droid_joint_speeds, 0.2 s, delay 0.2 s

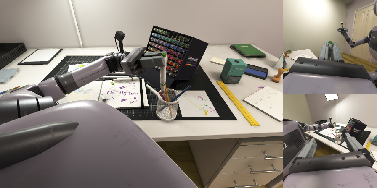R joints 54 21 -15 99 -65 81 -40, 421 -68 336, -17 98 -7, 98 17 8, 94. L joints -19 63 25 101 -8 67 -99, 390 362 249, 37 -88 31, -88 -44 -18, 15. Torso joints 248. Camera 108 70 434, 45 64 -62, 81 -58 0

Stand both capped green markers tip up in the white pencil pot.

[0.00, 0.00, 0.00, 0.00, 0.00, 0.00, 0.00, 0.00, 0.18, -0.11, -0.34, -0.22, -0.09, 0.16, -0.19, 1.00, 0.000]
